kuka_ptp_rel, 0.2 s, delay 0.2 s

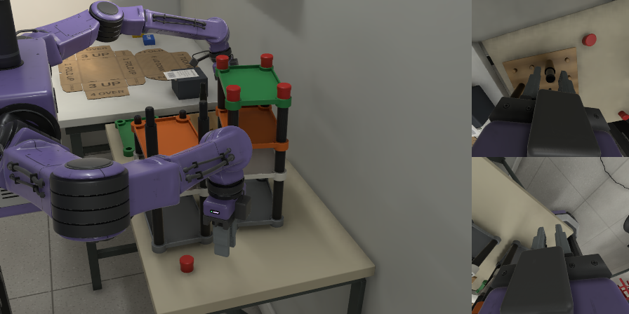R joints 141 71 32 127 71 90 -120, 401 -300 151, 0 0 -100, -64 -77 0, 22. L joints 102 45 57 50 -39 -78 -6, 658 444 132, 19 -9 -98, -44 -90 0, 38. Torso joints 708. Base. Camera 137 -1114 821, 29 83 -49, 95 -32 1

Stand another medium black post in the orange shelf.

; hold
